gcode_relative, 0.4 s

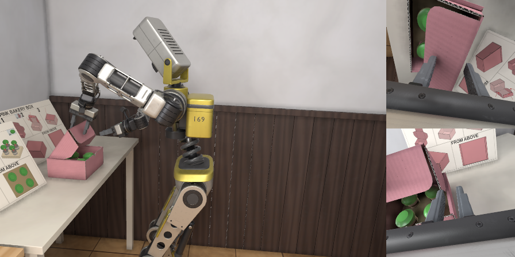R 410 -174 161, 93 -13 -35, -14 -99 -2, 22. L 486 -46 210, 35 -15 -93, 93 -3 36, 52. Base. Camera -85 1388 602, 3 -97 -24, -100 -4 4

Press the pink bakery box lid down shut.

T1 G91 G1 X-4.7 Y-33.8 Z4.6 A0.1 B0.1 C-7.0 S22.2
T2 G91 G1 X-13.0 Y0.5 Z-24.0 A0.0 B0.0 C0.0 S52.3
